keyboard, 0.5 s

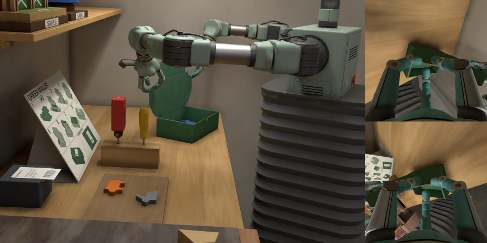R 54 365 2078, -40 82 -40, 89 46 5, 25, tips 0 -22 145, 17 10 145, -17 10 145. L -106 366 1773, 10 82 56, -47 -46 75, 21, tips 0 21 144, 16 -9 144, -15 -9 144. Base. Camera 1438, 1 27 96, 100 -5 0

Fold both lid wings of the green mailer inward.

R> a3 f8 s5 x6 thumb 0 3 3 index 8 5 4 middle 0 1 4 L> d4 f7 w5 x2 thumb 0 -5 2 index 6 -3 2 middle 1 1 2
